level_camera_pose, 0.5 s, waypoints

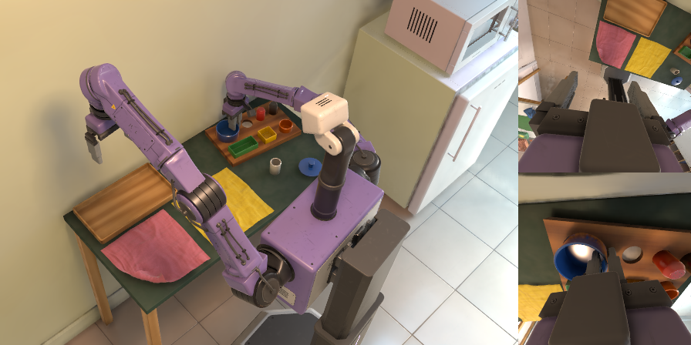R 15 1627 1544, 0 100 0, 63 0 77, 16. L -287 1129 980, 0 100 0, 63 0 77, 94. Base. Camera 1672, 5 78 63, 100 -7 0
R504907636500600500563500577016 L428782495500600500563500577094 B500500500

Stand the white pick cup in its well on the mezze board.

R509895630500600500563500577016
